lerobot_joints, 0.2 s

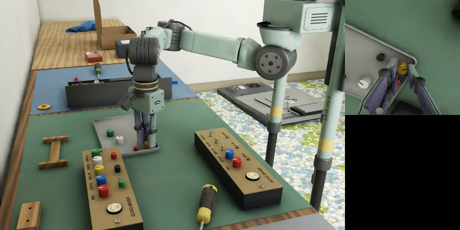R joints 47 97 -82 115 99 -94 -140, 659 85 31, 0 0 -100, -48 88 0, 19. Torso joints 561. Base. Camera 854 943 487, -27 -88 -40, -95 30 -1
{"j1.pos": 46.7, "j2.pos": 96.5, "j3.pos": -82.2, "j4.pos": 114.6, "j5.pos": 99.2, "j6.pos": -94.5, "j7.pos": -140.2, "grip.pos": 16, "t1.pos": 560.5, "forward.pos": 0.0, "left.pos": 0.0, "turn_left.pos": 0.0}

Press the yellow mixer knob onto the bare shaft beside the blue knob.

{"j1.pos": 46.7, "j2.pos": 96.5, "j3.pos": -82.2, "j4.pos": 114.6, "j5.pos": 99.2, "j6.pos": -94.5, "j7.pos": -140.2, "grip.pos": 0, "t1.pos": 560.5, "forward.pos": 0.1, "left.pos": 0.0, "turn_left.pos": 0.0}
